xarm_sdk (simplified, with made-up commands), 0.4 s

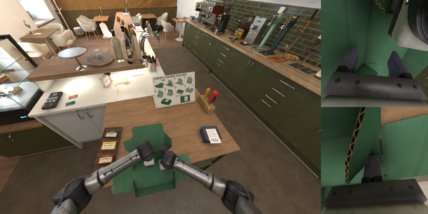R 404 -59 919, 0 1 -100, 9 -100 -1, 0. L 436 42 988, 0 -7 -100, -99 -10 0, 68. Base. Head -4 49. Camera 238 -6 1715, 66 -5 -75, -7 -100 0
right.set_servo_cartesian([404.3, -58.8, 918.6, -179.4, -0.1, 5.0])
right.set_gripper_position(0)
left.set_servo_cartesian([435.8, 42.2, 988.3, 179.8, -3.9, -84.2])
left.set_gripper_position(613)
base.move(0.0, 0.0, 0.0)
head.move(-4.2, 48.6)

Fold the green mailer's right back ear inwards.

right.set_servo_cartesian([403.1, -59.7, 909.8, -179.9, -0.1, 4.8])
right.set_gripper_position(2)
left.set_servo_cartesian([431.6, 100.3, 1024.1, 172.8, -0.2, -85.0])
left.set_gripper_position(850)
base.move(-0.1, 0.1, 0.0)
